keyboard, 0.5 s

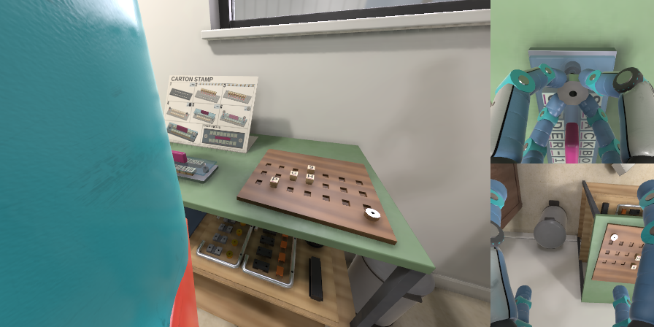R 377 -120 4, 0 100 0, -50 0 87, 126, tips 0 -73 123, 72 0 123, 0 72 123, -72 0 123. L -339 231 500, 0 100 -1, -44 1 90, 20, tips 0 17 122, 16 0 122, 0 -16 123, -17 0 122. Base. Head 60 30. Camera 290, 0 50 87, 100 0 0

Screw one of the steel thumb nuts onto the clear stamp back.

L> f8 x15
